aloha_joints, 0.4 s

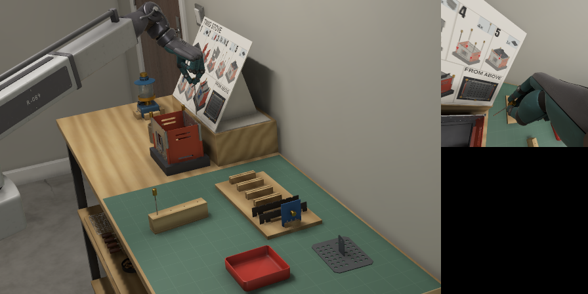R joints -11 99 231 -33 -83 64, 815 59 291, -1 0 -100, 59 -80 -1, 2, tips 16 41 122, 24 60 122, 6 55 122, -8 29 64, -17 31 57. Torso joints 706. Base. Camera -549 -1551 964, 61 68 -39, 71 -69 -9
[-0.198, 1.720, 0.231, -0.578, -1.443, 1.124, 0.02, 0.016, 0.041, 0.122, 0.024, 0.060, 0.122, 0.006, 0.055, 0.122, -0.008, 0.029, 0.064, -0.017, 0.031, 0.057, 0.706, 0.000, 0.000, 0.000]

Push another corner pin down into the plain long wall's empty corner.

[-0.198, 1.693, 0.228, -0.583, -1.410, 1.136, 0.00, 0.014, 0.047, 0.119, 0.023, 0.057, 0.121, 0.006, 0.053, 0.121, -0.008, 0.029, 0.063, -0.017, 0.031, 0.057, 0.706, 0.000, 0.000, 0.000]
